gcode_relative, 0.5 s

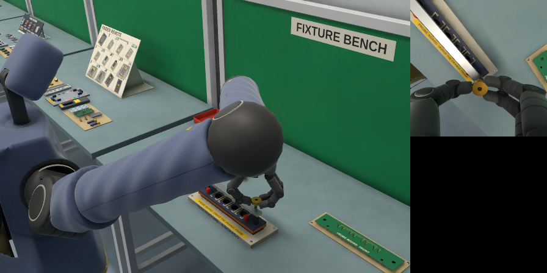R 573 -313 113, 0 0 -100, 81 -58 0, 18, tips 0 -22 158, 15 19 159, -15 19 160. Base. Camera -38 -1177 927, 41 77 -49, 87 -50 -5

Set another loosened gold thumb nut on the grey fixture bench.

G91 G1 X34.4 Y6.8 Z26.0 A-0.1 B-0.2 C-26.2 S2.6
M100 (thumb) 0.0 2.3 -0.9
M100 (index) 0.0 -1.1 -0.8
M100 (middle) 0.0 -1.3 0.1
